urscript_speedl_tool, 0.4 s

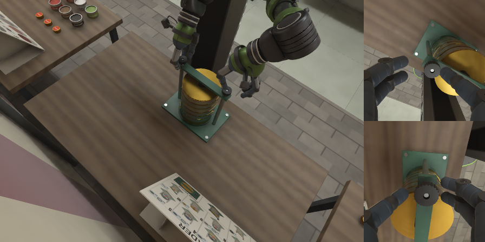R 35 599 549, -1 100 1, 52 0 85, 44, tips 0 -31 145, 12 30 146, -12 30 147. L 190 550 401, 0 100 1, -96 -1 29, 43, tips 0 30 145, 12 -30 146, -12 -30 147. Base. Camera 851, 5 89 46, 100 -6 0

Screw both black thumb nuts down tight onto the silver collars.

speedl(in_tool([0.000, 0.001, 0.000, 0.01, 0.00, -0.68]), a=5) # right
rq_move(168) # right
set_thumb([0.000, 0.000, 0.000]) # right
set_index([0.000, 0.000, 0.000]) # right
set_middle([0.000, 0.000, 0.000]) # right
speedl(in_tool([0.078, -0.064, -0.045, 0.01, 0.02, -0.71]), a=5) # left
rq_move(169) # left
set_thumb([0.000, 0.000, 0.000]) # left
set_index([0.000, 0.000, 0.000]) # left
set_middle([0.000, 0.000, 0.000]) # left
set_base([0.000, 0.000, 0.000])
